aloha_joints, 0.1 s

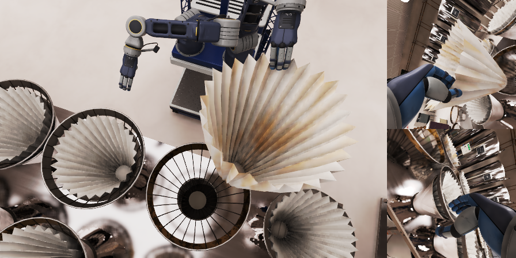R joints -56 54 -118 120 93 76 -95, 641 -230 1111, 22 -24 -94, 96 21 17, 53, tips 12 6 104, 18 72 105, 4 72 105, -10 72 102. L joints 40 4 25 47 1 70 -16, 635 257 1459, 34 22 -91, -93 -3 -36, 7, tips 12 -27 104, 17 -46 105, 3 -46 105, -10 -47 102. Torso joints 468. Camera 1039 190 1985, -32 -12 -94, -33 94 -1
[0.704, 0.068, 0.442, 0.823, 0.014, 1.229, -0.276, 0.08, 0.012, -0.027, 0.104, 0.017, -0.046, 0.105, 0.003, -0.046, 0.105, -0.010, -0.047, 0.102, -0.976, 0.946, -2.067, 2.087, 1.615, 1.324, -1.666, 0.66, 0.012, 0.006, 0.104, 0.018, 0.072, 0.105, 0.004, 0.072, 0.105, -0.010, 0.072, 0.102, 0.468]

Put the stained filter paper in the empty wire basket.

[0.642, 0.111, 0.479, 0.881, -0.013, 1.130, -0.329, 0.00, 0.017, -0.066, 0.081, 0.016, -0.023, 0.092, 0.004, -0.036, 0.100, -0.009, -0.041, 0.099, -0.976, 0.946, -2.067, 2.086, 1.615, 1.324, -1.665, 0.66, 0.013, 0.006, 0.104, 0.018, 0.073, 0.106, 0.004, 0.072, 0.105, -0.011, 0.072, 0.102, 0.468]
